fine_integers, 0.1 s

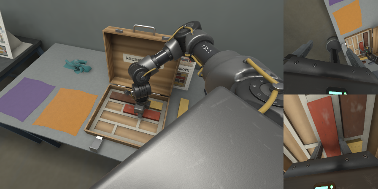R 396 -261 28, 0 0 -100, 60 -80 0, 50. L 565 246 501, 0 0 -100, 0 -100 0, 110. Base. Head -37 54. Camera 108 -44 702, 46 -35 -81, -61 -80 0
39585,-26088,2800,29826,9863,-2,4972,56539,24560,50126,-31412,1,-1,11000,0,0,0,-6501,9498

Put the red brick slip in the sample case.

39598,-26093,2784,29826,9861,-7,6472,56548,24546,50144,-31414,2,-1,11000,1,-1,-1,-6478,9492
